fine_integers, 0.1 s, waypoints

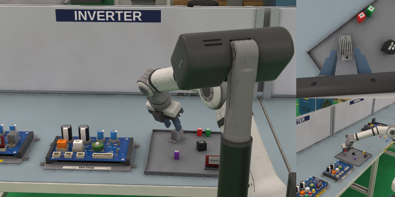R 687 198 867, 40 -34 -85, -64 -77 0, 34. Camera -789 309 1578, 92 -2 -38, -2 -100 0
68735,19797,86698,26830,-9768,7609,3397

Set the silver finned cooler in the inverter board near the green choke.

70125,18583,83556,26845,-9717,7691,3397
